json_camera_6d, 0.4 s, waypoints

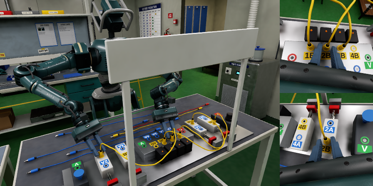R -160 230 701, 56 81 -20, -68 30 -67, 23. L 138 186 782, 24 89 -39, -96 15 -25, 23. Base. Camera 530, -4 -93 -36
{"right": {"position": [-0.160, 0.230, 0.701], "rotation": [0.481, -0.511, -0.712, -0.676, 0.300, -0.673], "gripper": 0.023}, "left": {"position": [0.138, 0.186, 0.782], "rotation": [0.167, -0.430, -0.887, -0.955, 0.152, -0.254], "gripper": 0.023}, "base": [0.000, 0.000, 0.000]}

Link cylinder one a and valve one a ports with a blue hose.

{"right": {"position": [-0.192, 0.187, 0.711], "rotation": [0.556, -0.481, -0.678, -0.641, 0.271, -0.718], "gripper": 0.023}, "left": {"position": [0.124, 0.138, 0.801], "rotation": [0.124, -0.366, -0.923, -0.963, 0.178, -0.200], "gripper": 0.023}, "base": [0.000, 0.000, 0.000]}
